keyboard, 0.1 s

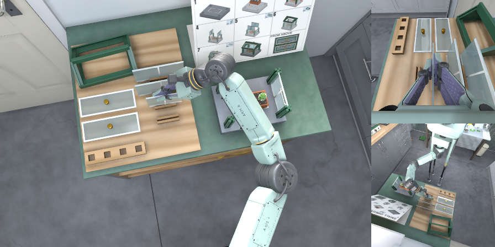R -76 913 294, -72 68 -13, -17 1 99, 2. Base. Camera 1035, 1 98 22, 100 -1 0

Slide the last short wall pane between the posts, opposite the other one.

> d8 r6 e3 x2
